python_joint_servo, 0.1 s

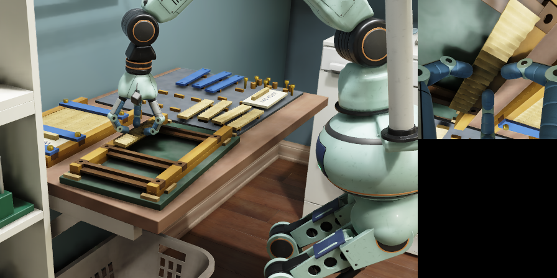R joints -23 33 92 -8 44 45, 489 205 56, 5 -1 -100, 96 -29 5, 39, tips 0 -29 134, 23 14 133, -23 14 133. Torso joints 186. Base. Camera 149 1415 550, 12 -92 -38, -99 -15 4
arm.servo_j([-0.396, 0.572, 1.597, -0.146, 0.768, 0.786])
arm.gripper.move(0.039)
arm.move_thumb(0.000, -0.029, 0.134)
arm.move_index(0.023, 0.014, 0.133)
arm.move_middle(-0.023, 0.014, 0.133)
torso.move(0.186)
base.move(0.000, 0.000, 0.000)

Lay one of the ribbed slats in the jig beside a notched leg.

arm.servo_j([-0.397, 0.577, 1.610, -0.157, 0.740, 0.789])
arm.gripper.move(0.025)
arm.move_thumb(0.000, -0.024, 0.132)
arm.move_index(0.021, 0.011, 0.132)
arm.move_middle(-0.021, 0.011, 0.132)
